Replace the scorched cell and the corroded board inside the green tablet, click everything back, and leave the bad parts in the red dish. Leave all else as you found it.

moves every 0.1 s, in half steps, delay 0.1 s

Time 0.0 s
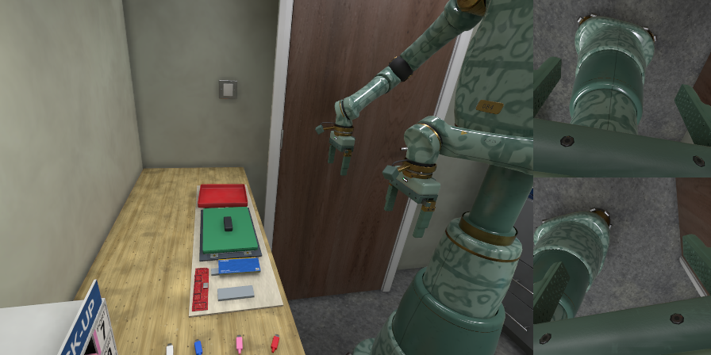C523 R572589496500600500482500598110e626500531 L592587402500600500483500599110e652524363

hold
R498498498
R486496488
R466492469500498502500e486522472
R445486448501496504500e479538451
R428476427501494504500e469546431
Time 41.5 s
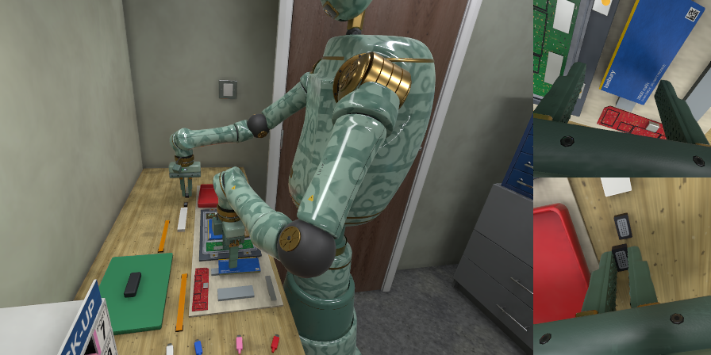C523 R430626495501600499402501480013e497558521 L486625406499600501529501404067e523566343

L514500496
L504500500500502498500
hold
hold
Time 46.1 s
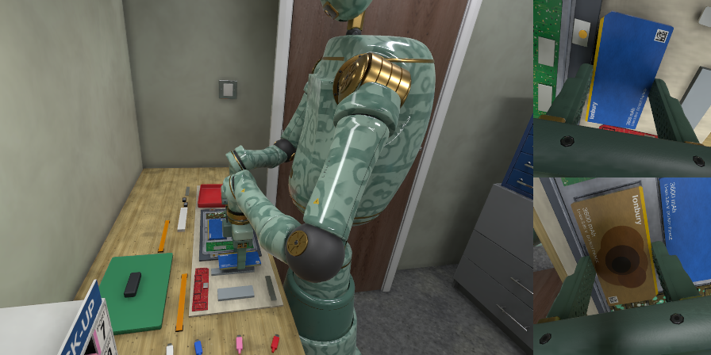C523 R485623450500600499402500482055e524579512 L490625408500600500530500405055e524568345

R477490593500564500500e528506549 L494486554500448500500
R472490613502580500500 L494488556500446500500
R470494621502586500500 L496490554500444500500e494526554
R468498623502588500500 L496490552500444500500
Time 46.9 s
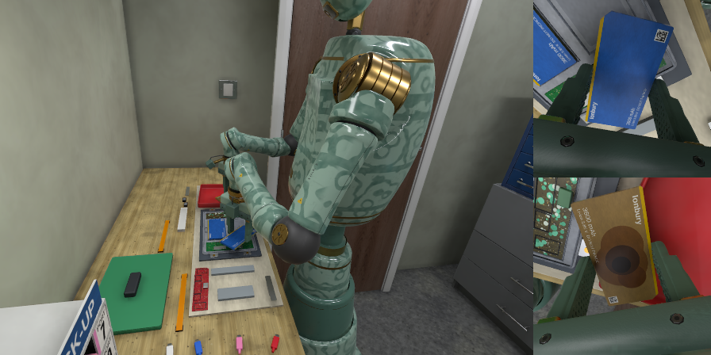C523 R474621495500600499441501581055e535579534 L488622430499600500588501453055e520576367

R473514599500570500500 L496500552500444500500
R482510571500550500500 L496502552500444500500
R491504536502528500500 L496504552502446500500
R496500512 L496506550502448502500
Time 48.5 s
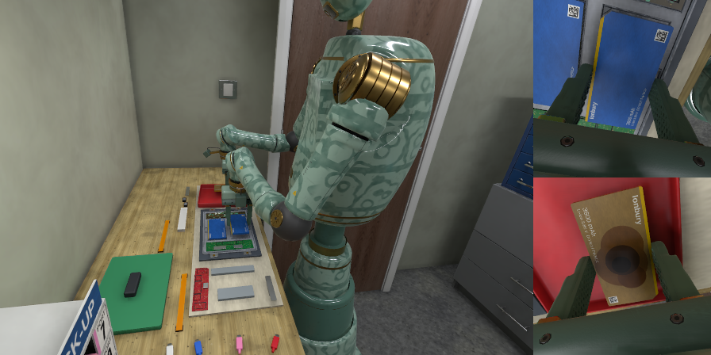C523 R469624514500600500484500599055e537578538 L486627449500600500598500520055e521580386

L502512498500500500510
L502504500500500500507
L500502500
hold
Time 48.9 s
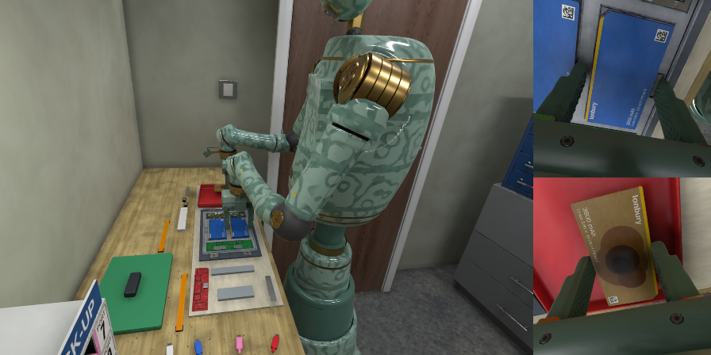C523 R469624514500600500484500599055e537578538 L486629449500600500598500520062e521580386

L500498500
L500490500
L500482500
L500486500
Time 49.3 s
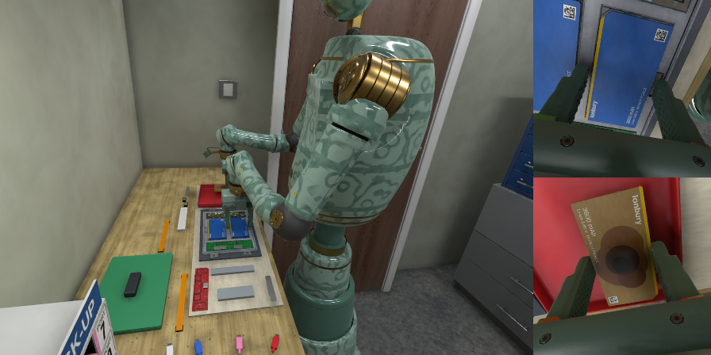C523 R469624514500600500484500599055e537578538 L486627449500600500598500520062e521580386

L500494500500500500466
L500500500
L500504500
L502508500
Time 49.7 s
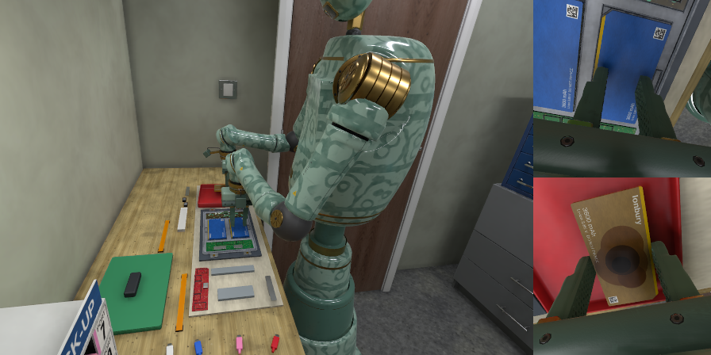C523 R469624514500600500484500599055e537578538 L486627449500600500598500520028e521580386

L502512500
L500514500
L500514500
hold
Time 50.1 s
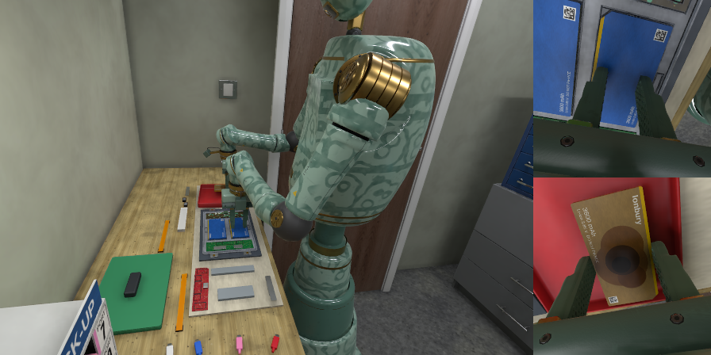C523 R469624514500600500484500599055e537578538 L486628449500600500598500520028e521580386

hold
R498524502
R498542502
R498536502 L500504498
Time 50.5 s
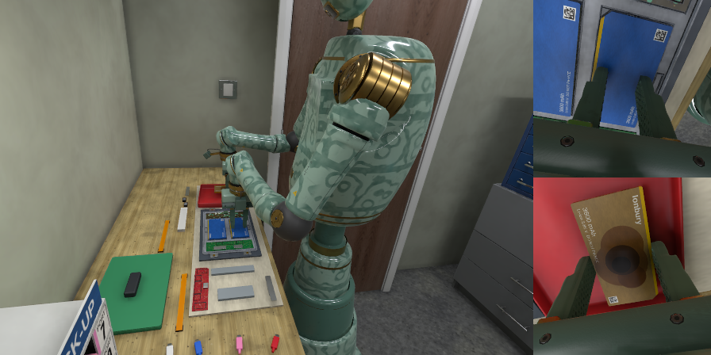C523 R469627514501600500484500599055e537578538 L486628449500600500598500520028e521580386

R498514500500500502511 L500494498500500500534
L500492498
R502500498
hold
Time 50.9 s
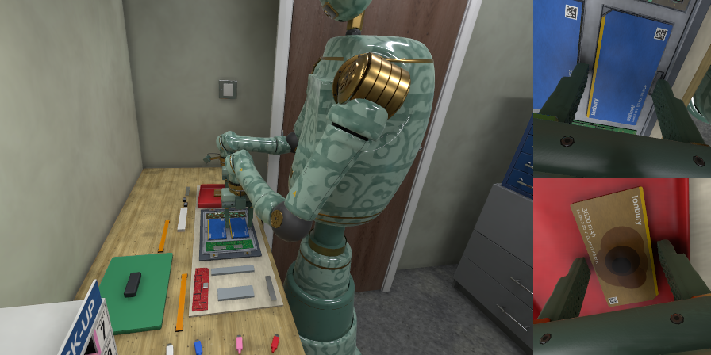C523 R468631514500600500484500599066e538578538 L486627449500600500598500520062e521580386

R502498500 L502500500504500502500
R500486500 L504498492518500503500
R500472496500496500500 L505498484532500507500
R501468480500478500500 L505500478540500509500e543504414
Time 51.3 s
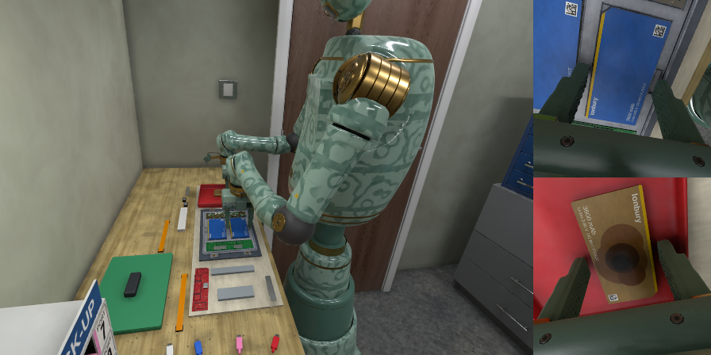C523 R468629514500600500484500599066e538578538 L486627448498600508598500520062e522580383

R505472460500458500460 L503506478540500509500
R506482440500436500460 L502508486526500505500
R505488426500420500473 L500510496
R507490420500414500500e475502475 L500510502
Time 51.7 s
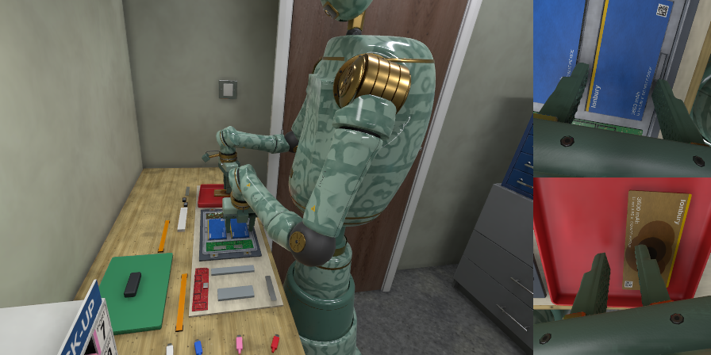C523 R469624503499600500445500583024e534577537 L487628444493595530598500520062e530580367

R507492418498412498500e473502471 L500512502
R507494418498412498500e471500469 L500516502
R505498420500412500500 L500518502
R505504420500414500500
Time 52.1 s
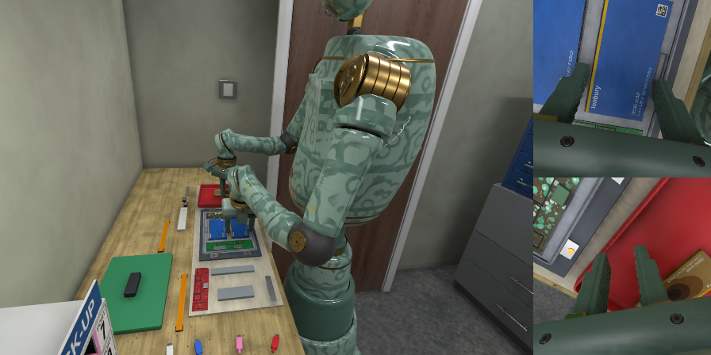C523 R471622485500600500406500533024e528577530 L487628444495595531598499519062e529580367

R505506424500416500500
R506506436498430500500
R504506454498448500500
R501502476498472500500
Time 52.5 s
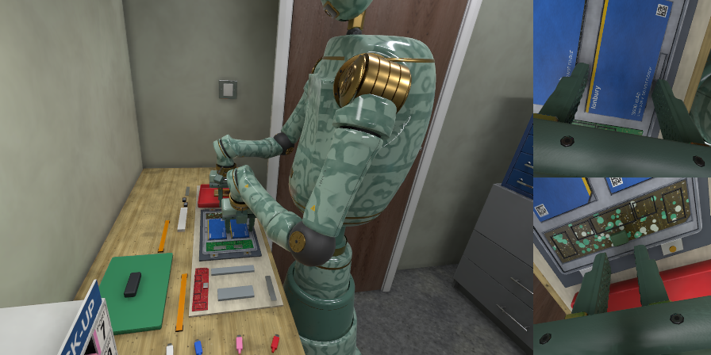C523 R472624473500600500401500487024e523577525 L487628444495595531598498519062e529580367

R500500492
hold
hold
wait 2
R498500502
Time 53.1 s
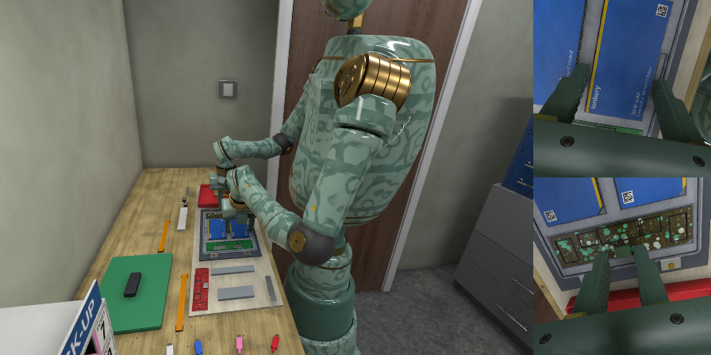C523 R472624471500600500402500479024e522577524 L487628444496595531598498519062e529580367

hold
R498500502
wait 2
R498516500
R498530500
R500526500
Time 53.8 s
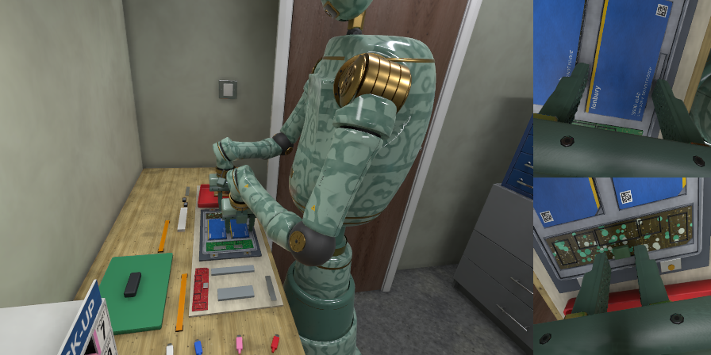C523 R472626471500600500402500480024e522577524 L487628444496595531598498519062e529580367

R500512500500500500484
hold
hold
hold
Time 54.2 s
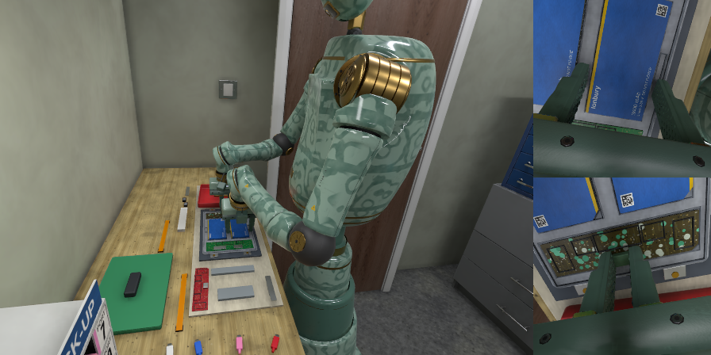C523 R472628471500600500402500480015e523577523 L487628444495595531598498519062e529580367

R498498500
R498490502
R498480502
R498468500
R498468506 L500514500
R489476532e501498516 L502500494488498502500
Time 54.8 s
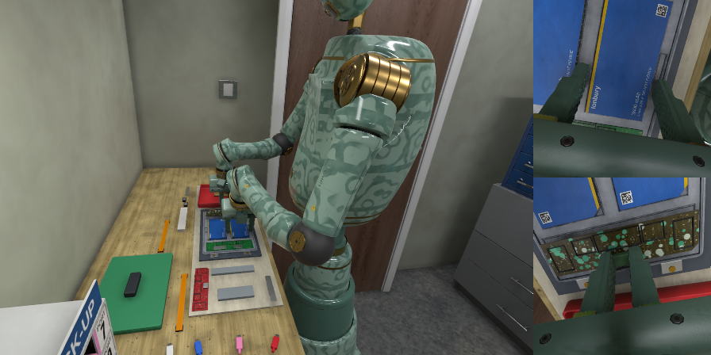C523 R472625471500600500402500480015e522577524 L487628444495595531598498519062e529580367

R480486565500504500500 L501484484480502501500
R471498595500506500500 L495478466480520503500
R466506611500506500500 L488482444486542502466
R467512601 L479488419490564500500
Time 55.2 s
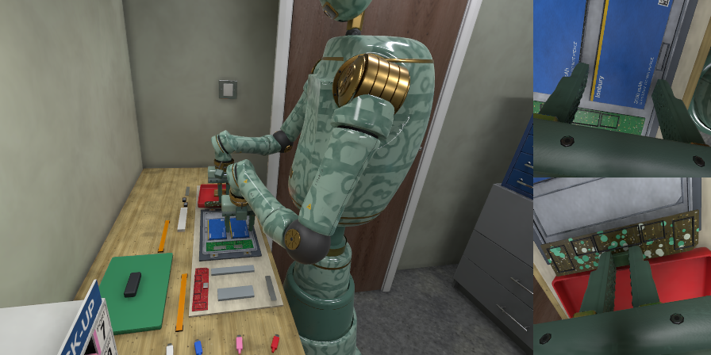C523 R467622486500600499402500482015e523574535 L486626440497598521599501510061e525578365

R475514575502504500500 L475490401488578500500
R487510540 L470492393488586502500e474458435
R496502514 L470496391488588504500
L470502393490588506500
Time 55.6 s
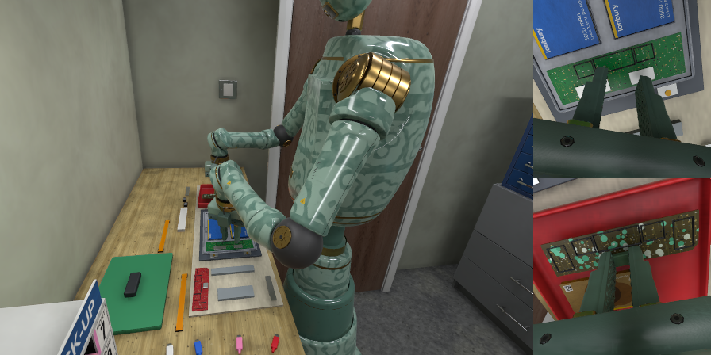C523 R463624499500600500401500484015e523572540 L481624419505599512590501456028e519569352

L468506393490586508500
L466510393492588510500
L466512397494586510500
L473512415496570508500
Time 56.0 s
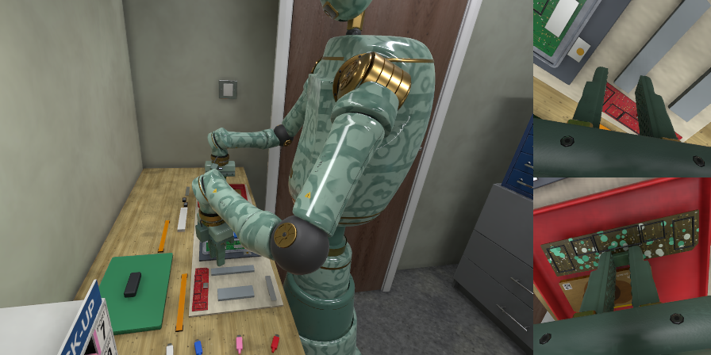C523 R463624499500600500401500484015e524572540 L474625397503600503546501411028e520561340

L482510441496550506500
L491506468498528504500
L498502490
L500500498500502502500
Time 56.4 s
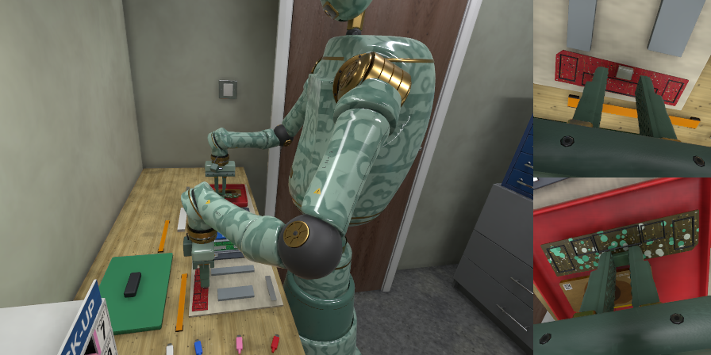C523 R463624499500600500401500484015e524572540 L471627386500600501517500401028e522559336

hold
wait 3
R502500500
hold
hold
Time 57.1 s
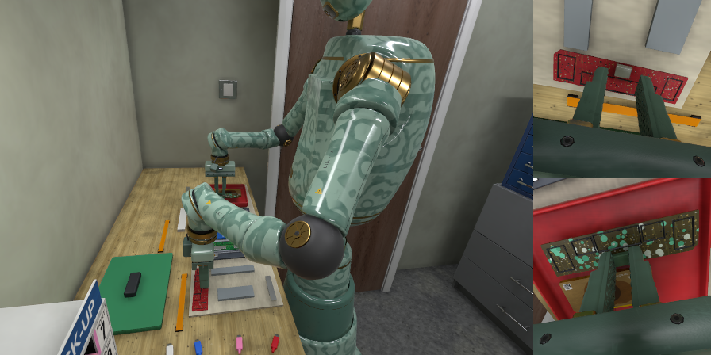C523 R463624499500600500401500484015e524572540 L471627386499600500517501401028e522559336

hold
R504522498 L502516500
R506540496 L504528500e508516512
R504534496498498500500 L504524500
R502514498498498500511 L502510500500500500480
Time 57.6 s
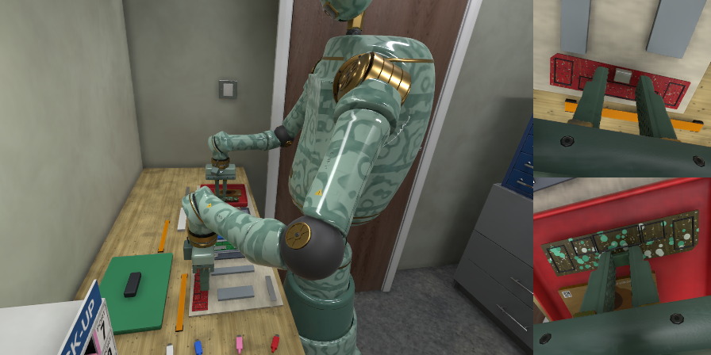C523 R464629499500600500401500485015e524573539 L471630386499600500517500401028e523560337

hold
L500500500
hold
R500498500 L500498500
R500486500 L500488500
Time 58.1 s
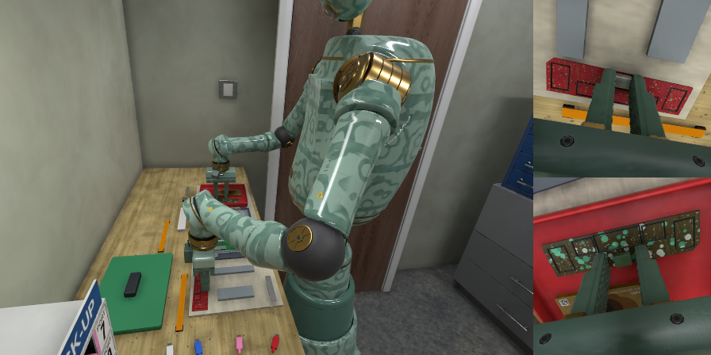C523 R464630498500600500401500484026e525573538 L471631386500600500517500401015e523561338

R496472500 L500474504500498500500
R472468501 L501470532500482500500
R444472500500498500500e459488477 L502474566500464500500
R414484499 L501482602500446500500
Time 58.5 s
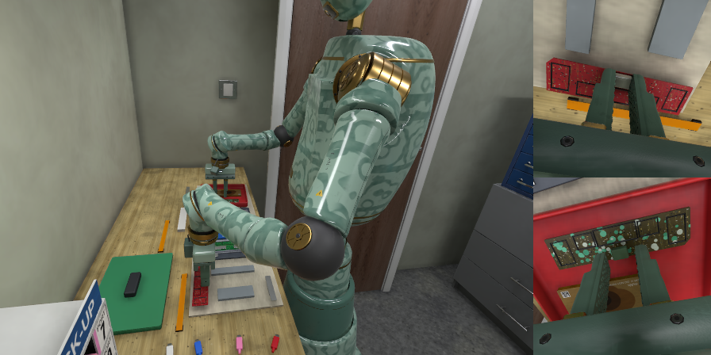C523 R462626498500600500401500484026e523572539 L471627388499600500522501402015e522560338

R398496499500496500500 L500486624500434500500
R390500500500496502500 L503488634500430498500
R390502500500496502500 L503486634500428500500e466538609
R410514499 L503488634500426500500
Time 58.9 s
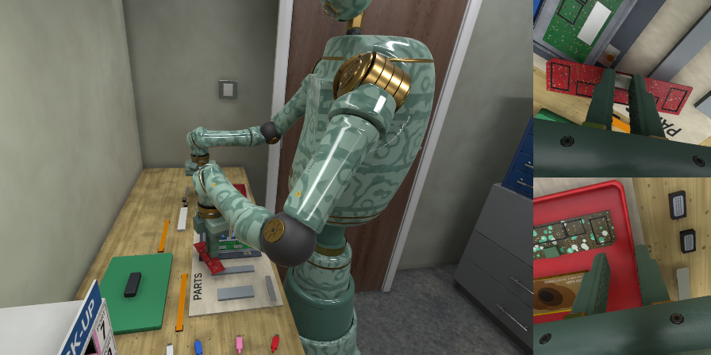C523 R439624498501600499402501481026e503564526 L471624416500600500566500425015e513570359

R434522500502498502500 L503492634502426500500
R464518501 L503496634502426500500
L504498632500428502500
L505500634500428502500
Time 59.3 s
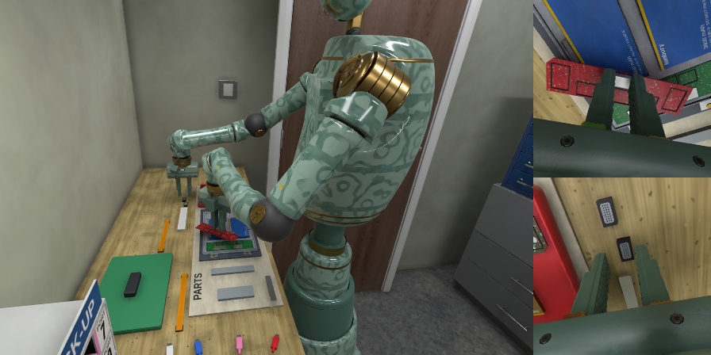C523 R427628498501600500402501480026e495557518 L472623443500600500595500468015e508573385

L504502630500430502500
R500500500 L504502608502440500500
L503502576502456500500
L499506538502476502500
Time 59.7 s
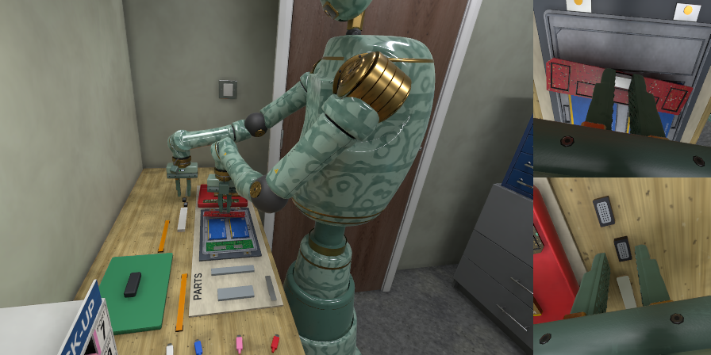C523 R427628498500600500402500480026e496557518 L472623466500600500600500509015e508571403

L500506512
L500504500
hold
hold
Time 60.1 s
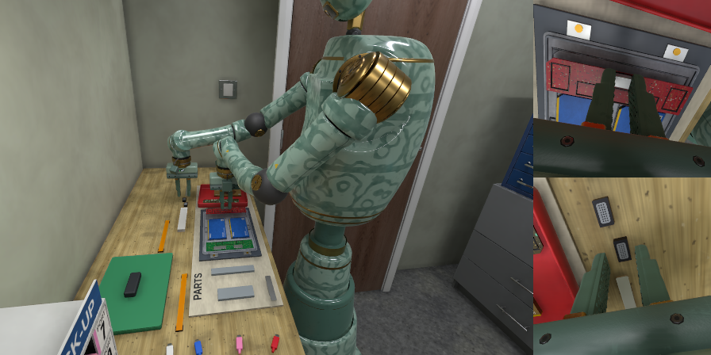C523 R427628498500600500402500480026e496557518 L472624471499600500598501520015e509570408

hold
L500512500
L500524500
L500526502
